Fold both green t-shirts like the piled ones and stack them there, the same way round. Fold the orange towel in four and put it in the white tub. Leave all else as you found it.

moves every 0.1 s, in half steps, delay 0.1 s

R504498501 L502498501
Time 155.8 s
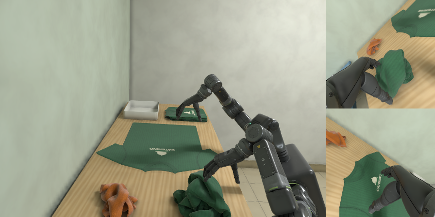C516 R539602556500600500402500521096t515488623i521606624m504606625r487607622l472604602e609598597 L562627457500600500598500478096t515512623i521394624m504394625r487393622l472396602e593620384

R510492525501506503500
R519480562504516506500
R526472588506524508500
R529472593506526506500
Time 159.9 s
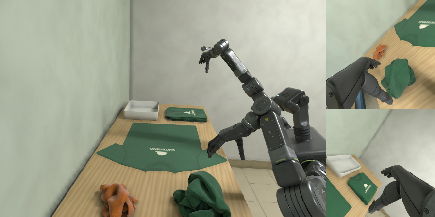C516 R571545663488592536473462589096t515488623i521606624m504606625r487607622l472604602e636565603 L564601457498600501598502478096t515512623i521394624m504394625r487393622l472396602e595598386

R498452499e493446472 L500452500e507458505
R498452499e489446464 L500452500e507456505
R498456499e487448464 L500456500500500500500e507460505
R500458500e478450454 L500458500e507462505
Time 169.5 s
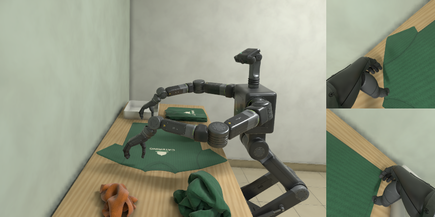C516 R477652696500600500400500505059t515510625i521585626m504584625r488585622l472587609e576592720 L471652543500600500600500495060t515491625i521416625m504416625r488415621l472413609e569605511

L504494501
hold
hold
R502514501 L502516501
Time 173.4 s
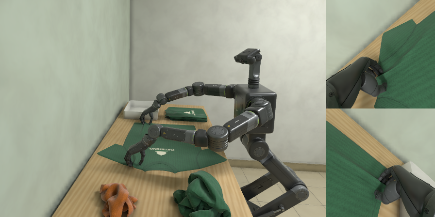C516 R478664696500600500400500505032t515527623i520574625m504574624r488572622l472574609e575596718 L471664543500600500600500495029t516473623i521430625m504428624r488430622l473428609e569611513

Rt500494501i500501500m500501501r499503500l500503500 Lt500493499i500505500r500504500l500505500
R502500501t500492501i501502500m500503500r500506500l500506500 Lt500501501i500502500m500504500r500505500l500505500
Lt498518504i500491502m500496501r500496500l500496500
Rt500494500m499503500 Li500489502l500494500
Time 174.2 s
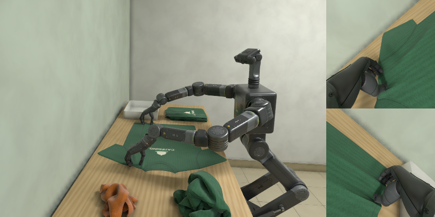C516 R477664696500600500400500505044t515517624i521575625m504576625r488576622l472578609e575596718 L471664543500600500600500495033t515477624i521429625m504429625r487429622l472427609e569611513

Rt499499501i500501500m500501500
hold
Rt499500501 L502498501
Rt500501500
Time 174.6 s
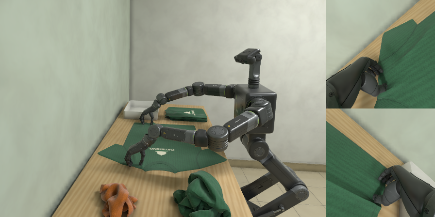C516 R477664696500600500400500505045t515516625i521576626m504576625r488576622l472578609e575596718 L471663543500600500600500495034t515477624i521429625m504429625r487428622l472427609e569611513

Li501498500
Rt499501500
Rt499502500
Lt500501501
Rm501500500 Li500500501
Rt500502499
hold
Ri500500499 Lt500501500
Li500499500
hold
Rm500499501 Li499499499
Ri500500501 Li499500499
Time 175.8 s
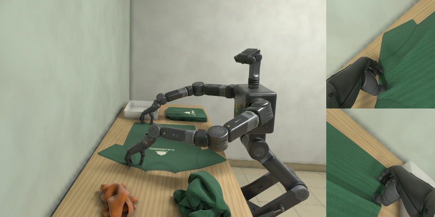C516 R477664697500600500400500505042t515519624i521576625m505576625r488576622l472578609e575596718 L471663543500600500600500495034t515477625i521428625m504429625r487428622l472427609e569610513

Rm499499501
hold
Rt500500501 Lt500501499
hold
Rt500499500m500500499 Li501500500
L502500501499500502500
R502502501499500502500
R500502500499500504500i500499500 L500502500501500504500t500500501
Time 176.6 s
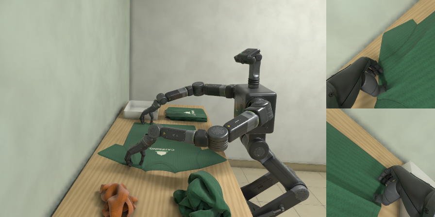C516 R477664696500600500400500505042t515518624i521576626m504575625r488576622l472578609e575596718 L471664543500600500600500495034t515478624i521429625m504429625r487428622l472427609e569611513

R500504500501500504500m500501500 L500502500501500504500i500499501
Ri500500499
hold
Rt500502501i500498500m500498501r500498500l500498500 Lt500497500i500503500m500501501r500502500l500502500
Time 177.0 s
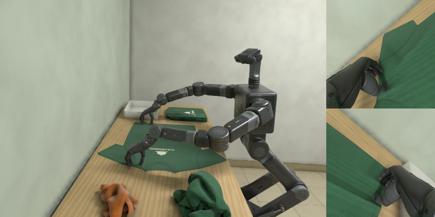C516 R477664696497600500400497505043t515517624i521575625m504576625r488576622l472578609e576597719 L471663543498600500600502495035t515478625i521428626m504429625r487428622l472427609e570611512

Rt501505500m500499500r500495500l500495500 Lt501495499i500503499m499500500r500505500l500505500
Rt501517497i500492499m500496499 Lt501487497i500507498m500502499r500506500l500506500
Rt503529493i500486497m500493498r500495500l500495500 Lt502480495i499510498m500505499r500505500
Rt503530491i500484496m500491498r500496500 Lt502482495i499509498m500505499
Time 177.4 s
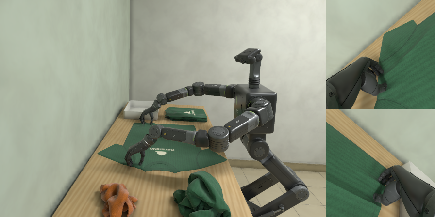C516 R477664696498600500400498505037t515521624i521573625m504574625r488572622l472574609e576597718 L471664543498600500600502495028t515474624i521432625m504429625r487433622l472431609e570611512

Rt502523492i499486497m500491499r500495500l500496500 Lt502478492i499512497m500507499r500502500l500502500
Rt500508498i500492499r500494500l500494500 Lt501487496m500505499r500503500l500503500
Rt499498502i500496500r500494500l500494500 Lt500497500i500504500m500503500r500503500l500504500
Rt499495503i500498500m500499501r500495500l501494500 Lt499503502i500503500r500504500l500504500
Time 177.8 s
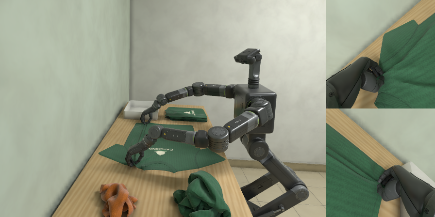C516 R477664696497600500400497505003t517545618i521561623m504565623r488567622l472570609e576597719 L471664543498600500600502495002t517455619i520440623m504436624r488436622l472433609e570611512

Rt499495503i500498500m500499501r500496500l501496500 Lt499504502r500504500l500504500
Rt499494502i500500501m500500501r500499500l500499500 L503500499t499505502i500501500
Rt499489504i500504502m500501502r500502500l500503500 Lm500501501r500502500
Rt499495502i500504501m500502501r500499500l500499500 Lt500497499i500503499m500502500l500501500
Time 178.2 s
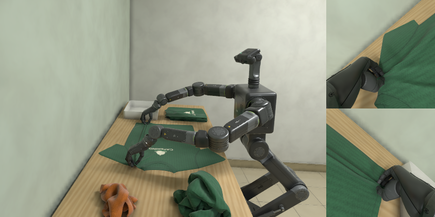C516 R477664696497600500400497505006t516540621i521560624m504563624r488561622l473563609e576597719 L471664543497600500600503495004t516459621i520441624m504437624r488441622l472439609e570611512

Rt500502500i500501500m500500501 Lt501492497i500506498m500503499r500501500
Rt501512496i500494498m500497499r500497500l500496500 Lt502482492i500511496m500506498l500501500
Rt502520492i500489497m500494498 Lt503478489i500514495m500507497r500501500
Rt503527486i499484494m500492496 Lt503475487i499516494m500507497
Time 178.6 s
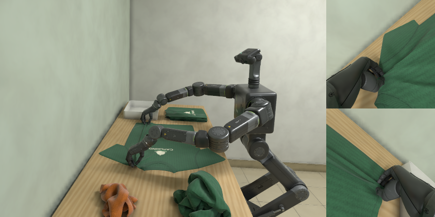C516 R477664696497600500400497505010t516537623i521562625m504563625r488561622l473563609e576597719 L471664543497600500600503495002t516458621i521442624m504439624r488442622l472440609e570611512

Rt504526486i499484494m501492497r500499500l500499500 Lt503475486m501508497r500501500l500501500
Rr500499500 Lt503474486i499517493r500502500l500502500
Rt504526486l500499500 Li500518492m501509497
Rt504526485i500482493m500492497r500498500l500498500 Lt504473485i500519492r500502500l500502500
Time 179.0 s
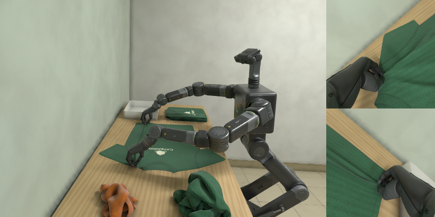C516 R477664696497600500400497505000t516544621i520560624m505559623r488559622l472561609e576597719 L471664543497600500600503495001t516457621i520442624m504440624r488443622l472441609e570611512

Rt504527485 Lm500509497
Ri499481493r500498500l500498500 Lr500501500
Lm500510496r500501500l501501500
Rm500491497r500498500 Lt502474485r500501500
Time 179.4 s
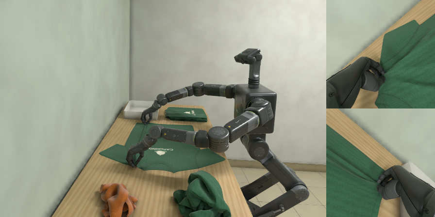C516 R477664697497600500400497505000t517545621i522560625m504559624r488557622l472559609e576597719 L471664543497600500600503495000t518455621i526443624m504441624r488445622l472443609e570611512

Rt504528484i499480492l500499500 Lt503477487i494519492r500502500l500502500
hold
Li493518493
Rm501491496l500499500 Lm500508497r500501500l500501500
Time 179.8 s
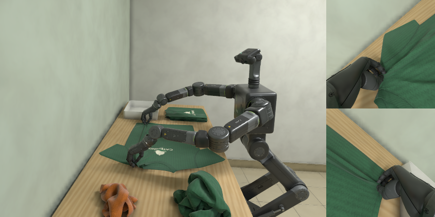C516 R477664696497600500400497505000t516545621i522560625m504559624r488555622l472557609e576597719 L471664543497600500600503495000t517449619i529445624m504444623r488446622l472444609e570611512

hold
Rr500499500 Lt505480488i493518492r500501500
Lt505479488l500501500
Lm502509496r500501500
R504500499 L501500498i495519491
R506494500 L503494497m502510496r500501500l500501500
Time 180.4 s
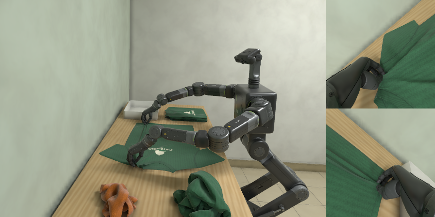C516 R477664697497600500400497505000t517545621i523560625m505559624r488555622l472556609e576597719 L471664543497600500600503495000t514448619i525444625m503443624r488448622l472446609e570611512

R506486500499500497500 L505486498499500497500t506479487i496521491
R508478501 L507480498
R508474501499500497500i497479491 L509476499i500522490
R508476501 L509476499501500498500t508478487i499522490m501513494r500501500
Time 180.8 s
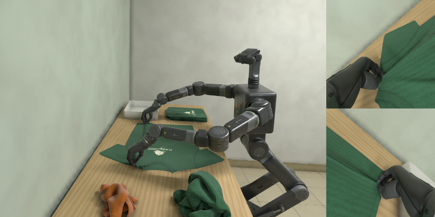C516 R478662697498600500400498505000t517546621i523560625m505559624r488554622l472556609e577595720 L472662543499600500600501495000t511448619i520443626m503441626r488449622l472447609e570610511

R513476500501500498500 L511474498
R526464498501500498500 L526464498l500501500
R541454497 L541452497
R551448499 L550448496i497522490
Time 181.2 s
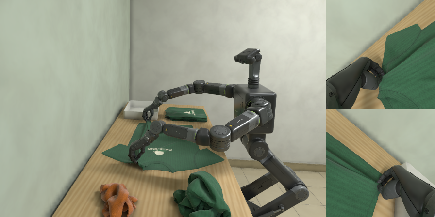C516 R481657696500600500400500505000t516546621i520561625m505559624r488554622l472556609e579592722 L475657543500600500600500495000t512448619i523444626m502441626r488450622l472447609e572608508

R551448499 L552448497
R549448498 L549450498
R547450498 L547450498
R547448498 L548450496
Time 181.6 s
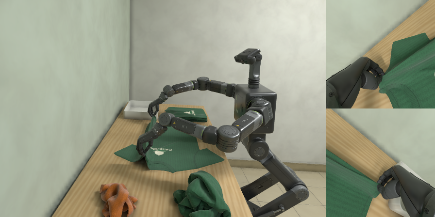C516 R491646696500600500400500505000t516546621i520561625m505559624r488554622l472556609e586587730 L485646542499600500600501495000t511448619i522444626m502441626r488450622l472448609e578605500

R549448498 L550448496e522472474
R551448499 L549446498
R545454499 L545452499
R528472499 L528472499
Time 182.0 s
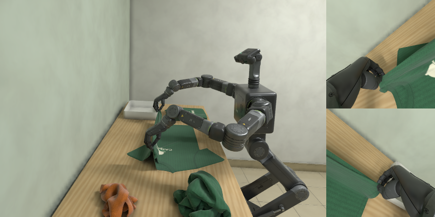C516 R500637696499600500400499505000t516546621i520561625m505559624r488554622l472556609e594583736 L494637542499600500600501495000t511448619i521444626m502441626r488450622l472448609e583600494

L510490497499500497500
R500498500
hold
hold
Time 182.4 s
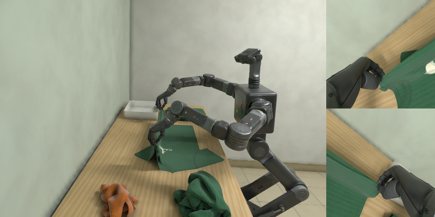C516 R504632696500600500400500505000t516546621i520561625m505559624r488554622l472556609e596582737 L498632541500600500600500495000t511448619i521444626m502441626r488450622l472448609e585599493

hold
hold
L502498501
hold
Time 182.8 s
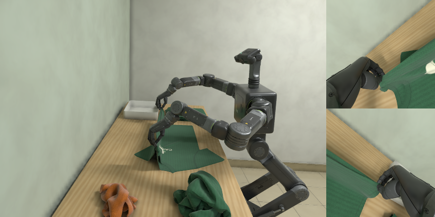C516 R505632696500600500400500505000t516546621i520561625m505559624r488554622l472556609e596582737 L498632541500600500600500495000t511448619i521444626m502441626r488450622l472448609e585598493

hold
hold
hold
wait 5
R519478500 L520478498
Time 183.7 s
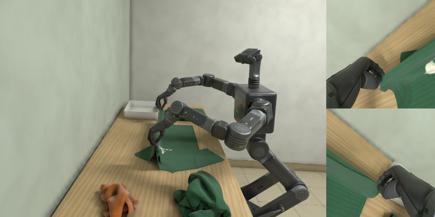C516 R504632696500600500400500505000t516546621i520561625m505559624r488554622l472556609e596582737 L498632541500600500600500495000t511448619i521444626m502441626r488450622l472448609e585599493

R537460498 L537460498
R545450499 L546448497
R545452499 L546450497
R543452498 L543452498
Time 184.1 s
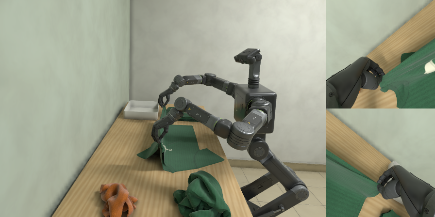C516 R510626695500600500400500505000t516546621i520561625m505559624r488554622l472556609e600580740 L504626541500600500600500495000t511448619i521444626m502441626r488450622l472448609e588596490

R541452497 L540454499
R543454498 L541454497
R543452498e526482509 L543452498e508490496
R545450499 L546452497e519480488
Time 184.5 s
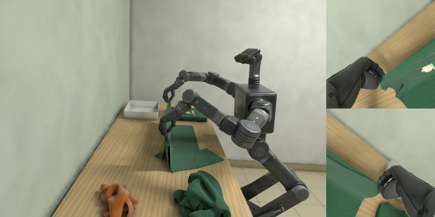C516 R519617695500600500400500505000t516546621i520561625m505559624r488554622l472556609e606578742 L512616541500600500600500495000t511448619i521444626m502441626r488450622l472448609e591593488

R543452498 L544452496
R543452498 L544450496
R543452498 L543452498
R543452498 L543452498
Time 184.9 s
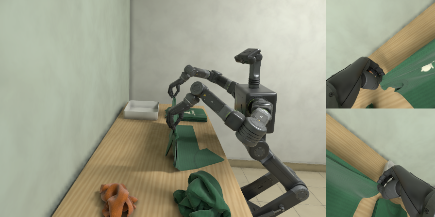C516 R528607694500600500400500505000t516546621i520561625m505559624r488554622l472556609e611575744 L522607540500600500600500495000t511448619i521444626m502441626r488450622l472448609e595589485

R539456499 L539456499
R525472500 L526470498
R511488500
hold
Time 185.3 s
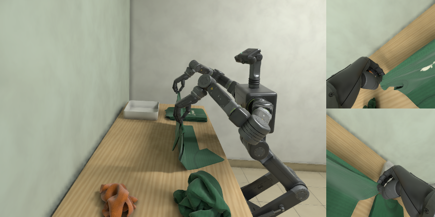C516 R535599694500600500400500505000t516546621i520561625m505559624r488554622l472556609e615574745 L529598540500600500600500495000t511448619i521444626m502441626r488450622l472448609e597587484

hold
hold
hold
hold
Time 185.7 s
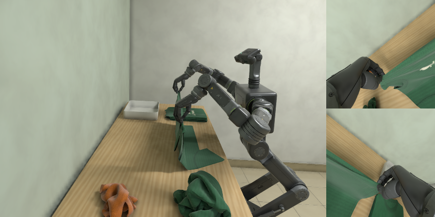C516 R535598694500600500400500505000t516546621i520561625m505559624r488554622l472556609e615574745 L529598540500600500600500495000t511448619i521444626m502441626r488450622l472448609e597587484

hold
hold
hold
hold
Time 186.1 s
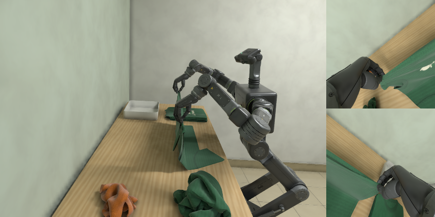C516 R535598694500600500400500505000t516546621i520561625m505559624r488554622l472556609e615574745 L529598540500600500600500495000t511448619i521444626m502441626r488450622l472448609e597587484

hold
hold
hold
R502498501
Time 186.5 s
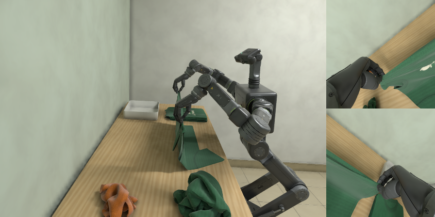C516 R535598694500600500400500505000t516546621i520561625m505559624r488554622l472556609e615574745 L529598540500600500600500495000t511448619i521444626m502441626r488450622l472448609e597587484

hold
hold
hold
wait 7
R482512502 L483512500
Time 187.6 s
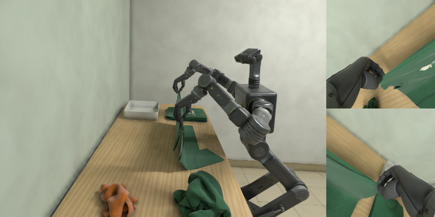C516 R535598694500600500400500505000t516546621i520561625m505559624r488554622l472556609e615574745 L529598540500600500600500495000t511448619i521444626m502441626r488450622l472448609e597587484

R463526502 L463526502
R453534502 L453534502
R453534502 L453534502
R454536503 L457536502
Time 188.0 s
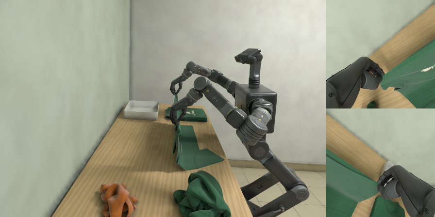C516 R529603694500600500400500505000t516546621i520561625m505559624r488554622l472556609e611575744 L523603540500600500600500495000t511448619i521444626m502441626r488450622l472448609e594589486

R459538503 L460538501
R461538501 L460538501
R461538501e477502488 L461538503
R461540503 L461538503
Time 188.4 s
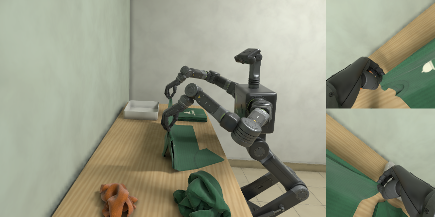C516 R520610695501600500400501505000t516546621i520561625m505559624r488554622l472556609e606576742 L514610540501600500600499495000t511448619i521444626m502441626r488450622l472448609e590592488

R461538503 L461540501
R461538501 L461540501
R460540501 L460540501e483510513
R459540503 L460538501
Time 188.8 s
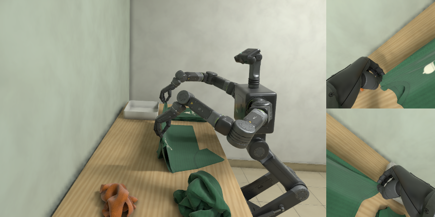C516 R510620695500600500400500505000t516546621i520561625m505559624r488554622l472556609e600578739 L504620541501600500600499495000t511448619i521444626m502441626r488450622l472448609e586595491

R461538503 L461538501
R461538503 L461538503
R461540503 L461540503
R461538501 L460538501
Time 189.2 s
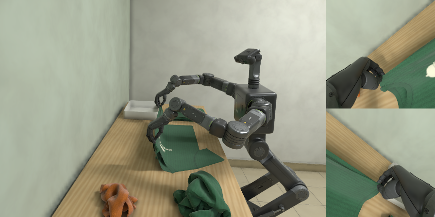C516 R501629696500600500400500505000t516546621i520561625m505559624r488554622l472556609e594581736 L495629541501600500600499495000t511448619i521444626m502441626r488450622l472448609e582598495

R461538503 L460538501
R459538503 L461538503
R461540503 L461540503
R463536502 L463536502
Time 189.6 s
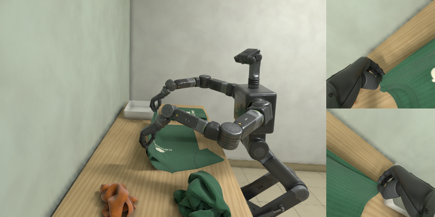C516 R494637696500600500400500505000t516546621i520561625m505559624r488554622l472556609e588584731 L487637542501600500600499495000t511448619i521444626m502441626r488450622l472448609e577601500

R466534501 L466534501
R468532501 L468532501
R468532501 L468532501
R465532503 L466532501
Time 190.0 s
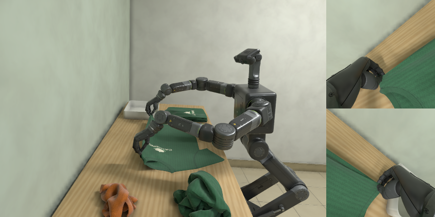C516 R485645696500600500400500505000t516546621i520561625m505559624r488554622l472556609e582588726 L479645542501600500600499495000t511448619i521444626m502441626r488450622l472448609e573605505

R465532503 L466532501
R466532501 L466532501
R468532501 L468532501
R474526502 L474526502
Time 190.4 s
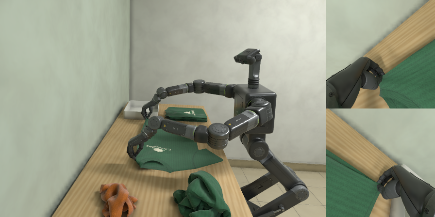C516 R477653697500600500400500505000t516546621i520561625m505559624r488554622l472556609e576592719 L471653543501600500600499495000t511448619i521444626m502441626r488450622l472448609e568607512

R480520502 L480520502
R483516500 L483514500
R485516501 L483516500
R483518500 L483516500
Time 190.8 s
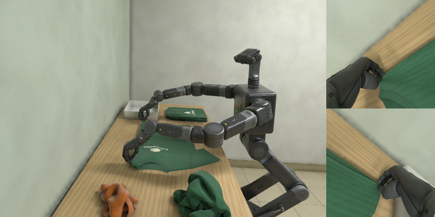C516 R471659697500600500400500505000t516546621i520561625m505559624r488554622l472556609e572596713 L466659543501600500600499495000t511448619i521444626m502441626r488450622l472448609e565609518

R485516501 L485516501499500502500
R491510501 L491508501
hold
L502496501
